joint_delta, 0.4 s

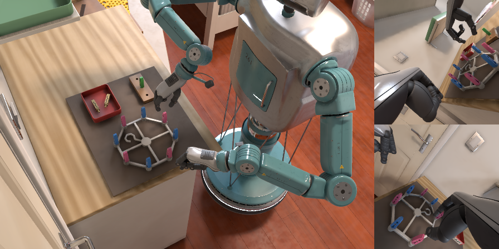R joints 101 25 -103 126 43 -91 105, 458 -60 148, 11 -2 -99, 99 -1 11, 18, tips 15 24 124, 15 71 126, 6 44 72. L joints 26 49 -28 124 43 -42 4, 512 168 130, 44 -21 -87, -63 61 -47, 0, tips 21 -44 80, 17 -48 124, 6 -44 74. Torso joints 280. Base. Camera 844 666 1245, -31 -47 -82, -87 48 6

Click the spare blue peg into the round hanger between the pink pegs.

R539685495548511586389501t500499500i500500500m500500502 L500500500501500499501500t500500500i500500500m500500501 B500500500
